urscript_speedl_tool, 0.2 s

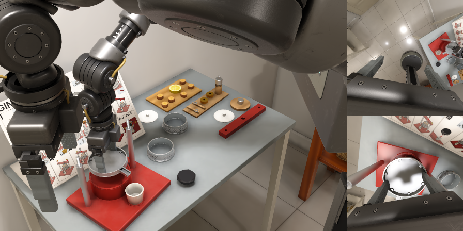R -206 775 815, 1 100 0, 18 0 98, 87. L -168 391 391, 0 100 0, 1 0 100, 110. Base. Camera 909, -2 61 79, 100 2 0

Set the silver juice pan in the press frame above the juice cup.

speedl(in_tool([0.007, 0.002, 0.094, 0.00, -0.01, -0.12]), a=5) # right
rq_move(41) # right
speedl(in_tool([0.000, 0.000, 0.000, 0.00, 0.00, 0.00]), a=5) # left
rq_move(0) # left
set_base([0.000, 0.000, 0.00])
